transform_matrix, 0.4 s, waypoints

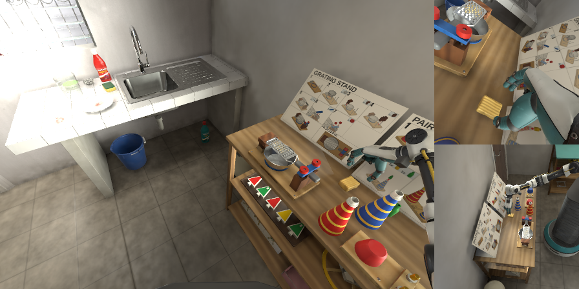R 513 -536 103, -2 5 -100, 93 36 0, 63, tips 15 8 124, 24 86 125, 6 86 125, -10 40 66, -21 39 60. Base. Head -1 43. Camera 91 -7 657, 71 0 -70, -1 -100 0
matrix: -0.357 0.934 -0.020 0.513 0.932 0.358 0.054 -0.536 0.058 0.001 -0.998 0.103; gripper: 0.063; thumb: 0.015 0.008 0.124; index: 0.024 0.086 0.125; middle: 0.006 0.086 0.125; ring: -0.010 0.040 0.066; little: -0.021 0.039 0.060
base: 0.000 0.000 0.000
head: -0.010 0.742

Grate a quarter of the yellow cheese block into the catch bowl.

matrix: -0.357 0.934 -0.020 0.513 0.933 0.358 0.046 -0.536 0.050 -0.003 -0.999 0.090
